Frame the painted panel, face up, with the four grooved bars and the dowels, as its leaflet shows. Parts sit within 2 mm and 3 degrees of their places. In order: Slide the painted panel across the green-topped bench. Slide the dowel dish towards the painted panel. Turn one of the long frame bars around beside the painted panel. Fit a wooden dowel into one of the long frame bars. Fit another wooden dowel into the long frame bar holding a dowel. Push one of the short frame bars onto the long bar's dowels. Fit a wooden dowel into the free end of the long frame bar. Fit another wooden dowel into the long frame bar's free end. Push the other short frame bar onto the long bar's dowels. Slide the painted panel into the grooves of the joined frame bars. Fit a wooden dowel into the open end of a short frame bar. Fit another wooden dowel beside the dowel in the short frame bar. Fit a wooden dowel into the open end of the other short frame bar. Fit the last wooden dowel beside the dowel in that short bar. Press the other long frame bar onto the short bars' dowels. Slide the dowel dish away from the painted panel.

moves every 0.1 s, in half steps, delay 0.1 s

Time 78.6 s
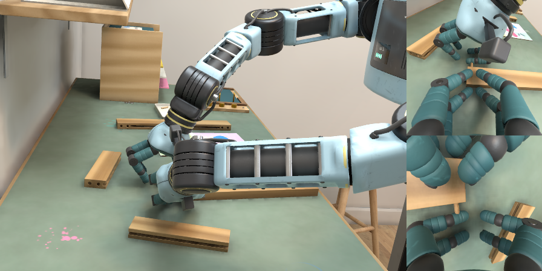C518 R478598468464593495410464474014t519485608i519516609m481516609r481484609e536523532 L491590448485555582596486526004t519510631i519490631m481490631r481510631e572539388

R508500483
L500498515503500501500
R509502485 Lr500499500
hold
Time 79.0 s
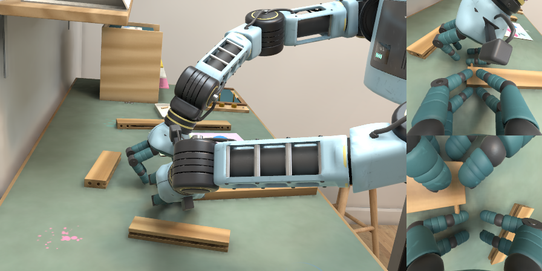C518 R478598467464593495411464473014t518485609i519516609m481516609r481484609e536523532 L491590448485555582595486526004t519510631i519490631m481491630r481511631e572539388

Rt500497502
Lm500495503
Rt500497503
Lr500498500
Rt500496503
R511500485t501496503 L500500520m500494503
R513502479 L498500520
R514502477 L499500522
Rt500496503
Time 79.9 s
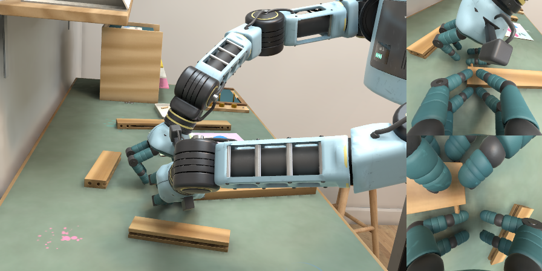C518 R478598467464593495411464473015t519485609i519516609m481516609r481484609e536523531 L491590448485555582595486527004t519510631i519490631m481491631r481510631e572539388

Lm500493503
Rt499495503
R512504482
Lm500492504r500498500
Rt500495502
hold
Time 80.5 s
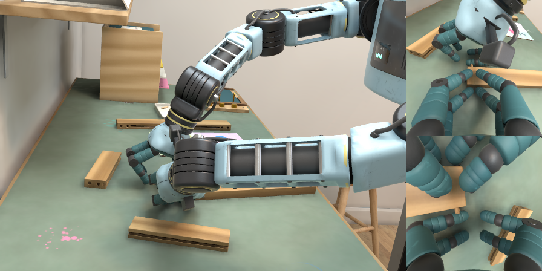C518 R478598466464593495411464473015t518484609i519516609m481516609r481484609e536523531 L491590448485556582595486527004t519510631i519490631m481491630r481510631e572539388

hold
R509502492 L502498510m500491504
R505502502 L505498502r500497499
R502502514 L506500499
R497498529 L504498500m500491504r500499500
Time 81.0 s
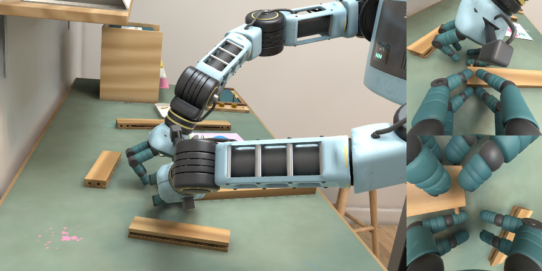C518 R478598466464593494411464473015t518484609i519516609m481516609r481484609e536523531 L492590448485555582595486527004t519510631i519490631m481491631r481509631e572539388

R498478551501512497500t501496503 L503496501r500501500
R498458577502520495500 L503492501r500502500
R500446611500534489500 L511492504m500494501
R502444643499544487500t500503499 L518494507m500496500
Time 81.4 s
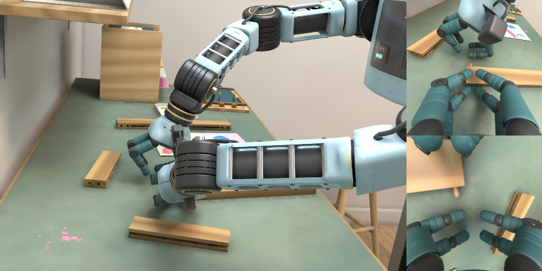C518 R478595474465594497409465479019t519480611i519516609m481516609r481484609e535521537 L492590448485554583596486526004t519510631i519490631m481486634r481509631e573539388

R506452667501548487500t500504498 L521500508m500502498
R507462680501548487500 L515506509m500506497
R506470687503546486500 Lm500506498
R505478689503544488500 L502504504
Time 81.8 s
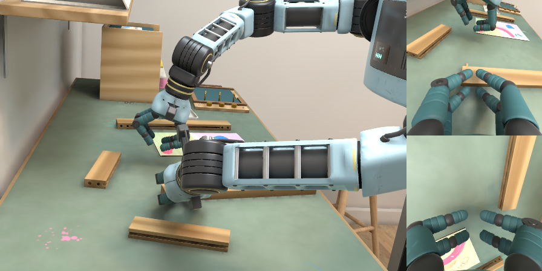C518 R478588498471596504404471502016t519484610i519516609m481516609r481484609e533515556 L494590449485554583596486526004t519510631i519490631m481486632r481510631e575539386

R506482691504542489500 Lm500503499
R508486690505540491500
R508488690505538491500
R508492690505538491500
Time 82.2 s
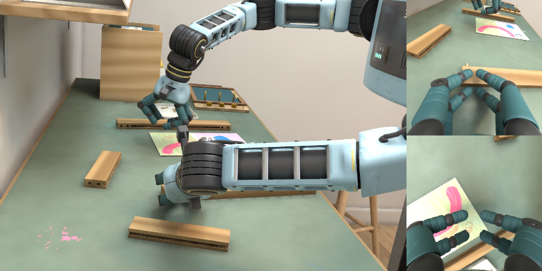C518 R479585528478597511406476523015t519484610i519516609m481516609r481484609e539512576 L494590449485554583596486526004t519510631i519490631m481489631r481510631e574539386

R506494691506538493500 Lm500501500
R506496691506538493500
R508498690507538495500 Lm500501500
R508500690508540494500
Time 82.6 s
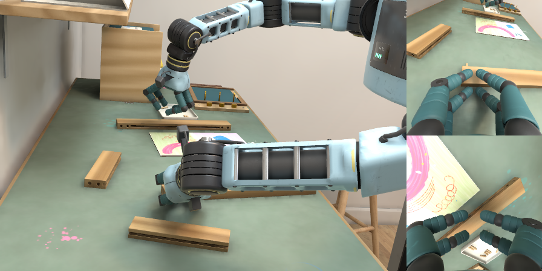C518 R479584554484597516410479539015t519484610i519516609m481516609r481484609e548511590 L494590449485554583596486526004t519510631i519490631m481490631r481510631e574539386

R509504688509542496500
R505508685510544498500
R507510673510544498500e520500517
R506512656513542499500
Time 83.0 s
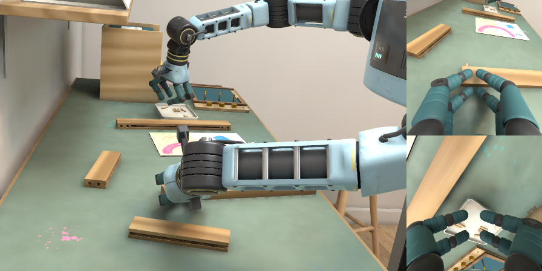C518 R480585583490597522420479557015t519484610i519516609m481516609r481484609e555511598 L494590449485554583596486526004t519510631i519490631m481491631r481510631e574539386

R506512630513542499500
R504516607513538499500 Lm500499500
R504518581511530500500
R504520559
